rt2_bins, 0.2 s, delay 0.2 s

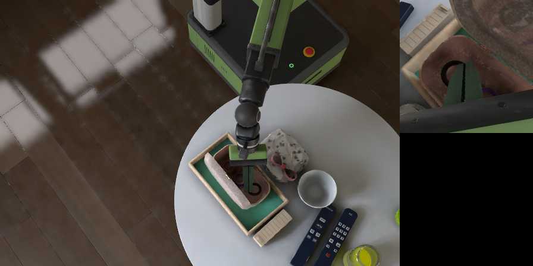R 528 -579 64, 53 -40 -74, -60 -80 0, 2. Camera 744 -854 1616, -28 17 -95, 63 78 -5

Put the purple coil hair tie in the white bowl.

0 156 146 138 128 113 123 255
